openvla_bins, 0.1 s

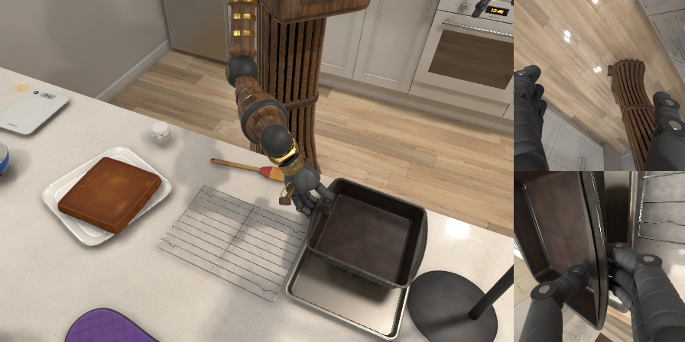R 168 101 1024, 53 74 42, -73 14 67, 0, tips 0 -12 144, 23 4 145, 0 4 145, -23 4 145. L 664 -447 1084, 0 68 74, -94 25 -22, 126, tips 0 76 145, 23 -74 147, 0 -74 147, -23 -74 147. Camera 1818, 0 -68 -74

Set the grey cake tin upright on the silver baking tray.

128 129 128 128 128 128 0 128 128 128 128 128 128 128 128 128 128 128 128 128 128 128 128 128 128 255 128 128 128 128 128 128 128 128 128 128 128 128
